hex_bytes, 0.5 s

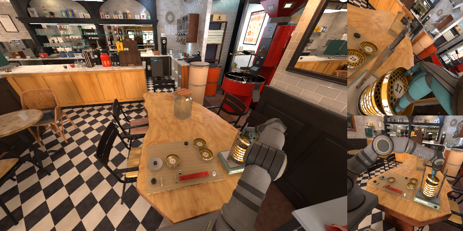R 456 542 539, 0 100 0, -5 0 100, 52, tips 5 -7 103, 15 78 107, 5 37 62. Base. Camera 788, 0 56 83, 100 0 0

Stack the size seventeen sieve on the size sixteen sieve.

82682A8BA7435047FD000800800800800800800800800800800800800
